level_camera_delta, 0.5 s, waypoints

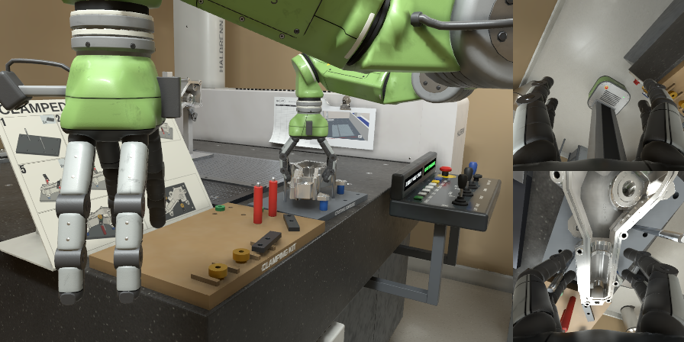R 126 221 1043, 1 100 2, 100 -1 -8, 74, tips 19 -45 146, 18 45 147, -18 45 147, -18 -46 146. L -108 132 344, 0 100 0, -9 0 100, 126, tips 18 74 147, 18 -74 147, -18 -74 147, -18 74 147. Base. Camera 1157, 0 20 98, 100 -2 0

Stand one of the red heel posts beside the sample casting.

R498463495500500500485t500510500i500491500m500492500r500510500 L500500499500500500500 B500500500
